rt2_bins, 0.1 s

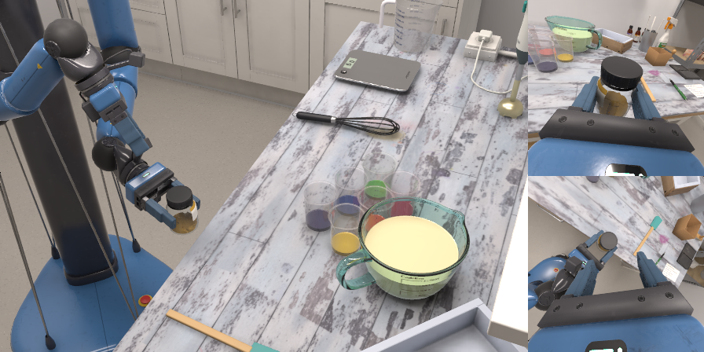R 477 197 287, 35 36 -86, 93 -4 36, 72. L 510 254 113, 84 50 -20, 51 -86 1, 59. Camera 1477 126 1020, -72 23 -65, 33 94 -4

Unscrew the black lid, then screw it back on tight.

0 126 129 128 128 129 129 60 127 125 128 128 128 128 121
